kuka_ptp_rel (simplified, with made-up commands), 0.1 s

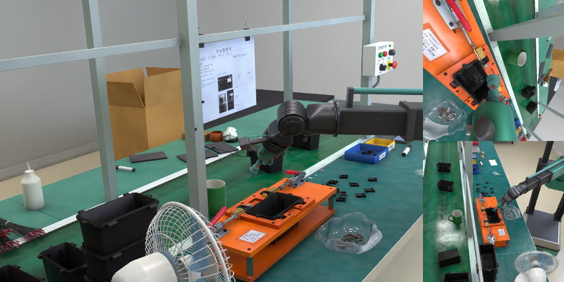R joints 29 93 121 133 -25 -64 -42, 735 -465 222, 24 -56 -79, 23 -76 61, 40. Torso joints 585. Camera 1320 589 643, -39 -88 -27, -91 42 -5

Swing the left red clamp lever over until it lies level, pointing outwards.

PTP_REL {A1 -0.53, A2 -1.36, A3 1.0, A4 0.9, A5 -3.04, A6 3.48, A7 1.13}
